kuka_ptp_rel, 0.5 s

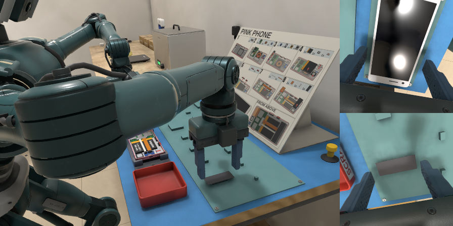R joints 115 62 -117 105 -80 84 -50, 440 -321 37, 0 0 -100, 100 -1 0, 71. L joints 112 40 -106 131 -79 78 -3, 321 121 37, 1 0 -100, -100 1 -1, 85. Torso joints 264. Base. Camera 222 -735 376, 26 88 -40, 95 -31 -9

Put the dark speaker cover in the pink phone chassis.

R: PTP_REL {A1 -1.74, A2 -0.23, A3 -0.40, A4 0.13, A5 -1.17, A6 -1.79, A7 0.41}
